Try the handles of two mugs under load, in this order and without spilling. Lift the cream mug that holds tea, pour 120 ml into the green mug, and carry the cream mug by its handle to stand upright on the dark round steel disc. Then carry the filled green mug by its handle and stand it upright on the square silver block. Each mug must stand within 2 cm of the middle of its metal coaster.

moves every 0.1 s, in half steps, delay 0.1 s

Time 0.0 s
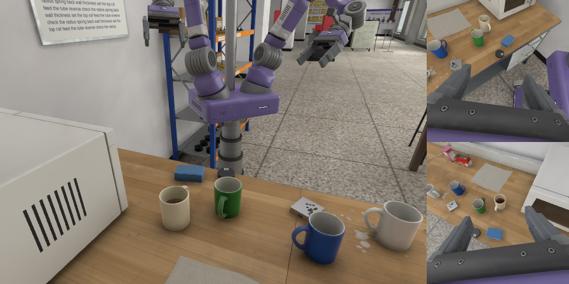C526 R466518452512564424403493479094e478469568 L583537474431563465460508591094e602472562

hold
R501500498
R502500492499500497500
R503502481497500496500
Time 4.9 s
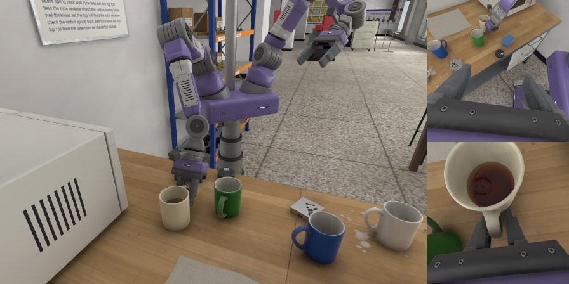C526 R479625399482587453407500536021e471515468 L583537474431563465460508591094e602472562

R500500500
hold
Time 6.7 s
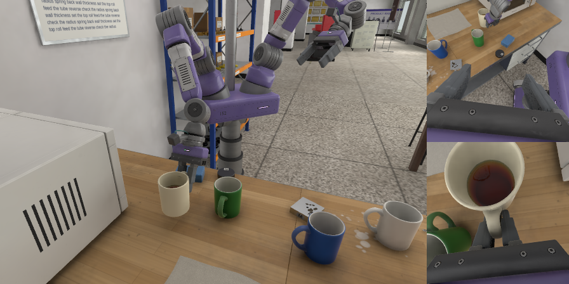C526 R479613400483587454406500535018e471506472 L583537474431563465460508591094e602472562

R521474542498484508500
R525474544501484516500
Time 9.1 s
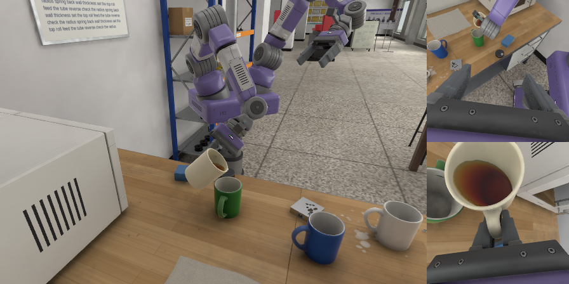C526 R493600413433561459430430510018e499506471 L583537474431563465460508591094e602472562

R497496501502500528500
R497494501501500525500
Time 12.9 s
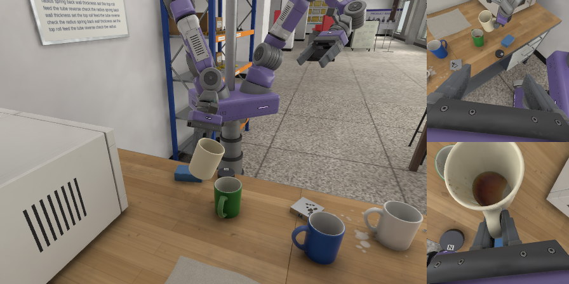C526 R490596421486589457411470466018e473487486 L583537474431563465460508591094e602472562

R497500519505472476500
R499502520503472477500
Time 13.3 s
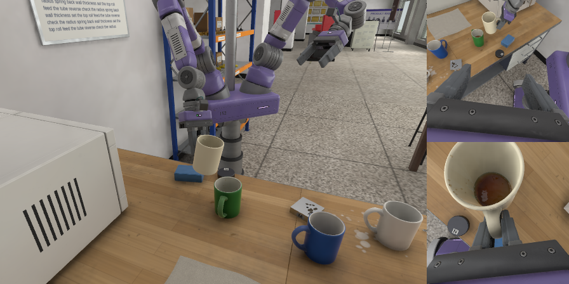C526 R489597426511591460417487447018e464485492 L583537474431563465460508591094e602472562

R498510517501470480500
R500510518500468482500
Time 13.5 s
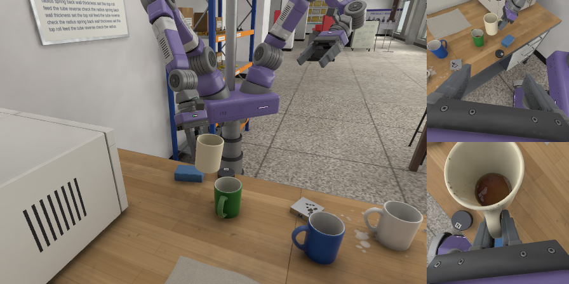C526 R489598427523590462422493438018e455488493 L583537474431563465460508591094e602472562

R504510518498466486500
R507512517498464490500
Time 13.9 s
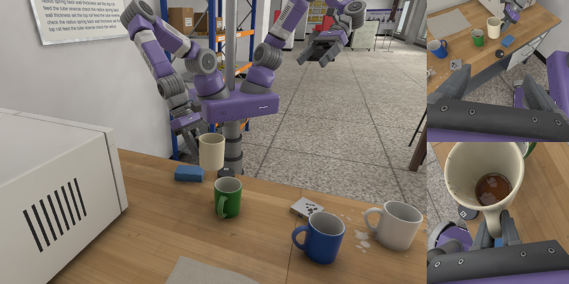C526 R490601431539587470440499420018e436501497 L583537474431563465460508591094e602472562

R509514513499462497500
R511516514499462497500
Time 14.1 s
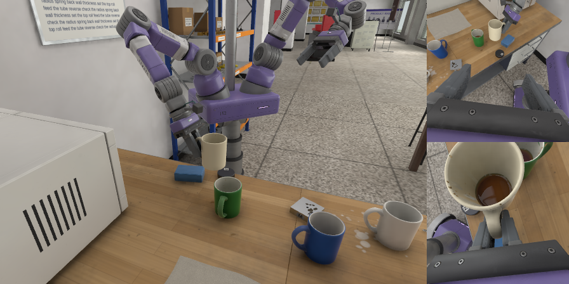C526 R491603433543587476453500412018e431507497 L583537474431563465460508591094e602472562

R510518512498464499500
R509518509498464499500
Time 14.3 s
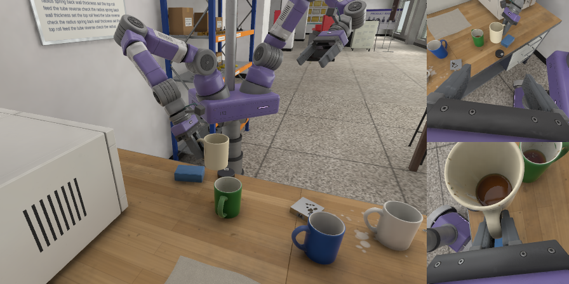C526 R492605434547587483465500406018e428513497 L583537474431563465460508591094e602472562

R510518507501464498500
R509518504501468498500
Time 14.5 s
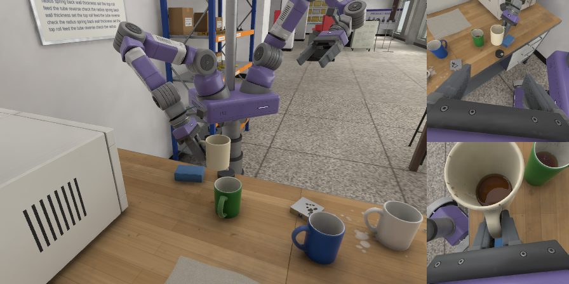C526 R493607435548587489479499402018e426519496 L583537474431563465460508591094e602472562

R508514502499476497500
R504510500499482497500
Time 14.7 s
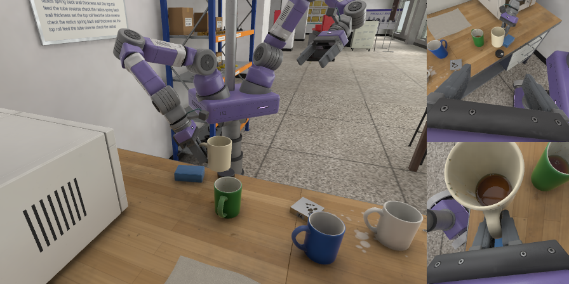C526 R494609435550587495490500401018e426524494 L583537474431563465460508591094e602472562

R502504501500490500500
hold
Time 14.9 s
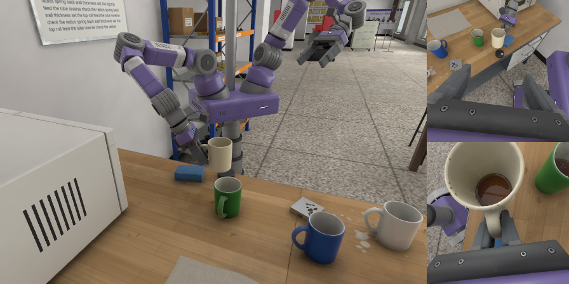C526 R494610435550586497495500400018e426527492 L583537474431563465460508591094e602472562

hold
R506500510
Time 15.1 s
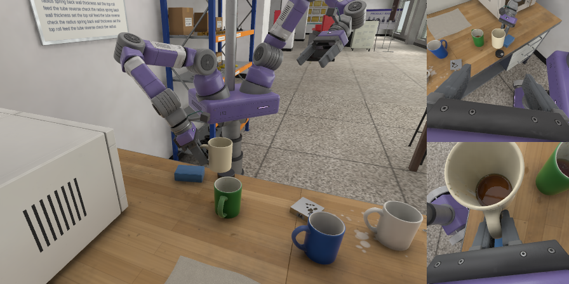C526 R494610435550587498496500400018e426527492 L583537474431563465460508591094e602472562

R513504522
R519516534e502492501
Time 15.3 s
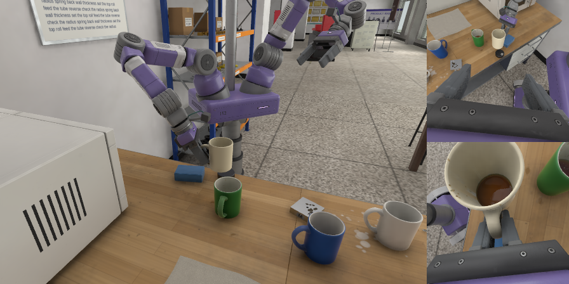C526 R495610437550587498496500400018e426526492 L583537474431563465460508591094e602472562

R521526538501500498500e504494497
R519532530e504508493
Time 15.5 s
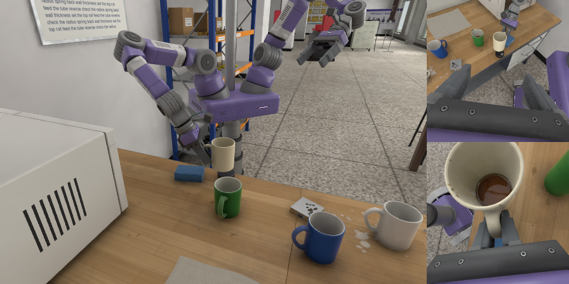C526 R497612440550587498496500400018e426525492 L583537474431563465460508591094e602472562

R511536519
R504530509
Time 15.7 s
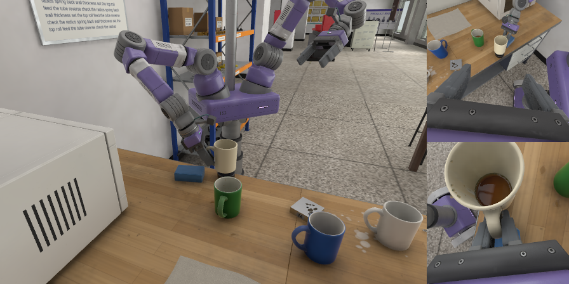C526 R499615443550587498496500400018e427526491 L583537474431563465460508591094e602472562

R501522503500500500530
R502510501
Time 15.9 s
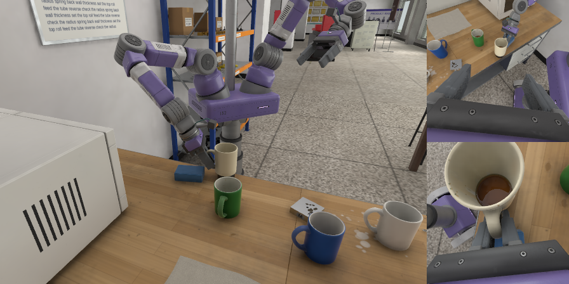C526 R500619444550587498496500400018e427528491 L583537474431563465460508591094e602472562

hold
hold
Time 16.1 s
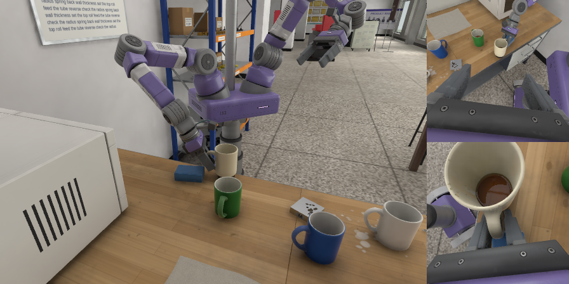C526 R500621444550587498496500400034e427528490 L583537475431563465460508591094e602472562

hold
hold
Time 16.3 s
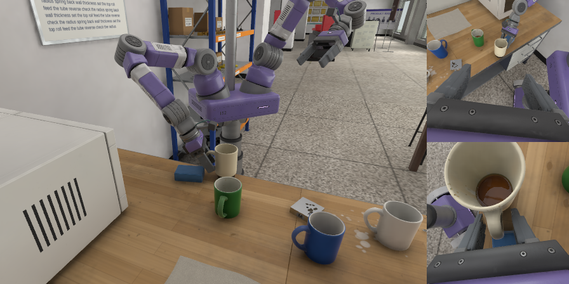C526 R500621444550587498496500400048e427528490 L583537474431563465460508591094e602472562

hold
hold
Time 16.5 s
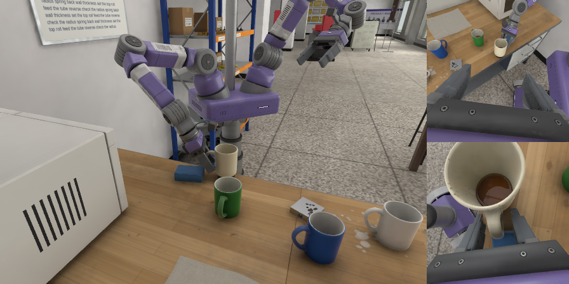C526 R500621444550587498496500400048e427528490 L583537474431563465460508591094e602472562

R489482499
R476460499500500500503
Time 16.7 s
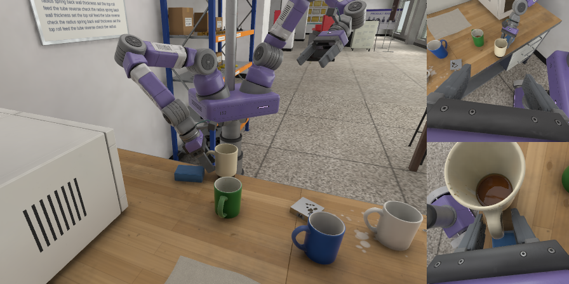C526 R500620444550587498496500400048e427528490 L583537474431563465460508591094e602472562

R462436501497496501500
R457424496491490504505
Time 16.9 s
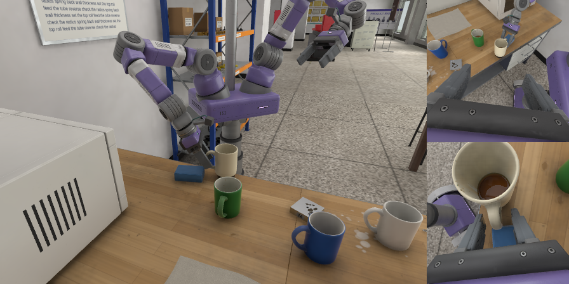C526 R496615444550587498496500400048e426526493 L583537474431563465460508591094e602472562

R467430477479478514500
R484446452470464525500
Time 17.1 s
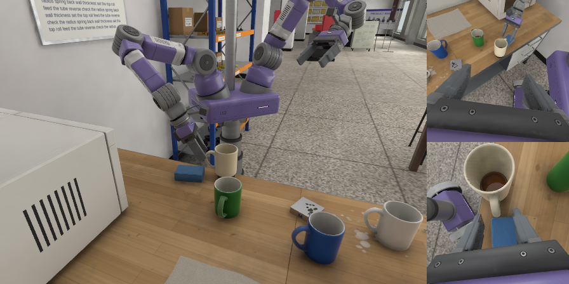C526 R493608444548587497499497400053e424521497 L583537475431563465460508591094e602472562

R504458421465456530500
R515464398467454530500
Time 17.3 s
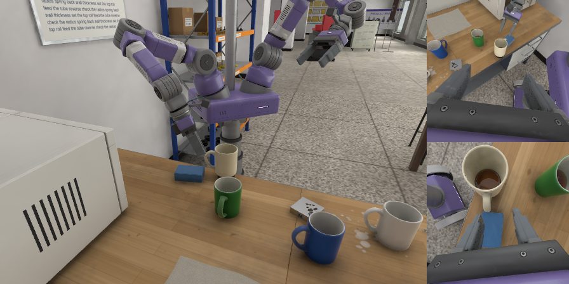C526 R490601437539592492517484403053e426516497 L583537475431563465460508591094e602472562

R524470385470454532500
R530476377474456534504
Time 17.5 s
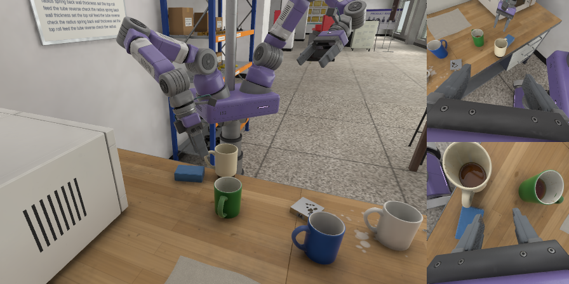C526 R492597425530594487536476410053e431515491 L583537474431563465460508591094e602472562

R534484374477458533500
R537492373479456534506
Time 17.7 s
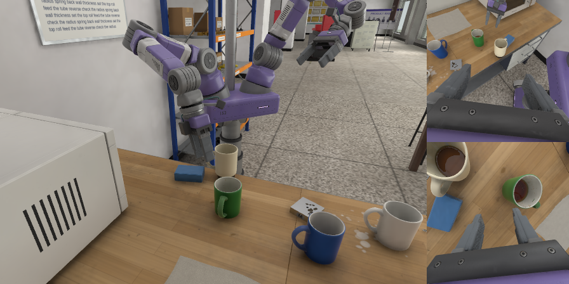C526 R496595412521596482553474420053e439516483 L583537475431563465460508591094e602472562

R537504377481454538500
R534514387482454540500
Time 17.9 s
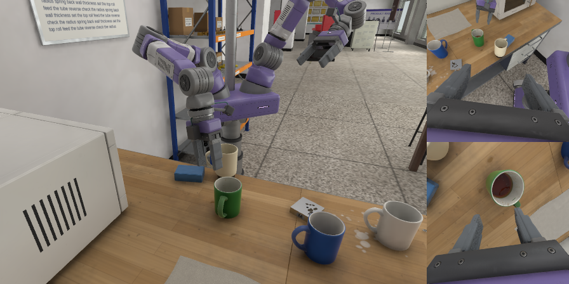C526 R499594398512597478569476432059e449520474 L583537474431563464460508591094e602472562

R526524408485456539500
R518530433488458537500
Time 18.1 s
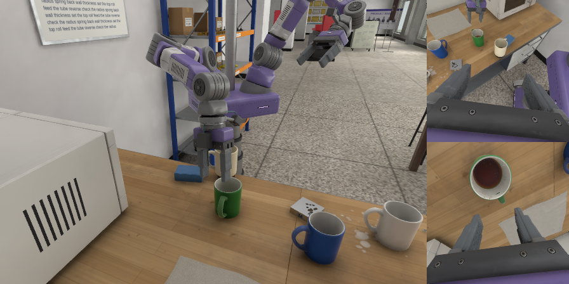C526 R503596387501597474583484446059e461526467 L583537474431563465460508591094e602472562

R508530462492466530500
R502526483494478521500
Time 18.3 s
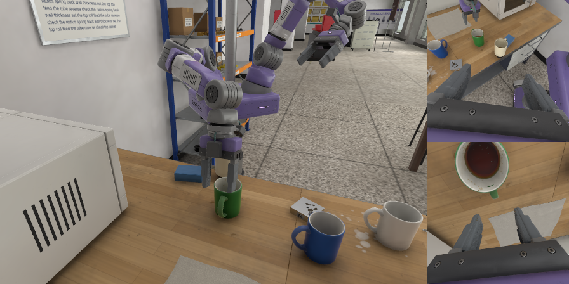C526 R504599381493595470591494459059e471530463 L583537474431563465460508591094e602472562

R499518493496488512500
hold
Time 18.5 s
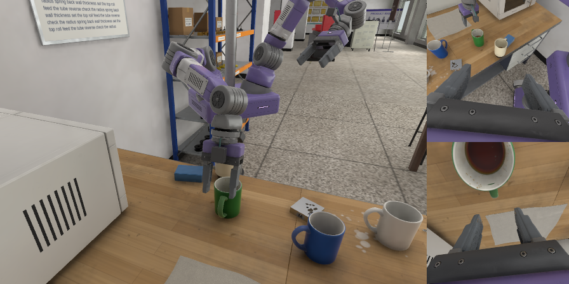C526 R504601379489594468594499466059e474532462 L583537474431563465460508591094e602472562

hold
hold
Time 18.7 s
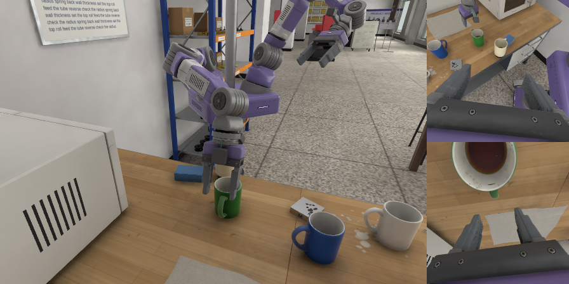C526 R504602379489594468594500467059e475532462 L583537474431563465460508591094e602472562

R500512500500500500495
R500528500500500500489
